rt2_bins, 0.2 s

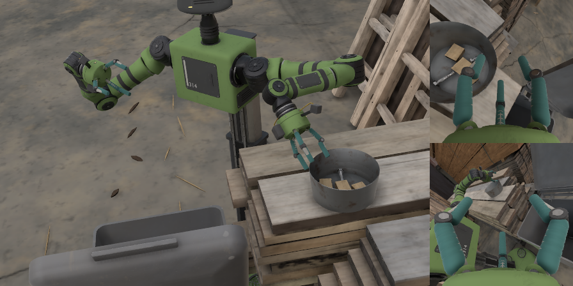R 408 -90 1348, 4 99 -12, 100 -4 -1, 102. L 329 564 1237, 33 74 -59, 76 17 63, 66. Camera 1444 1189 2194, -62 -55 -57, -60 79 -10

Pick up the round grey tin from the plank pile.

0 128 128 128 128 128 128 0 128 128 127 127 127 132 90
